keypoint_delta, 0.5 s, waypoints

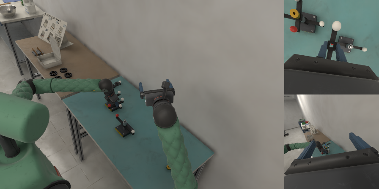R 97 577 760, -13 7 99, 98 -11 14, 110. L -109 1056 1136, 28 93 23, 64 0 -77, 27. Base. Camera 2125, 5 64 76, 100 -7 0

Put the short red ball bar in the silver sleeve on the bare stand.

R500500500501500500501501500 L568535420483500521518500479 B500500500
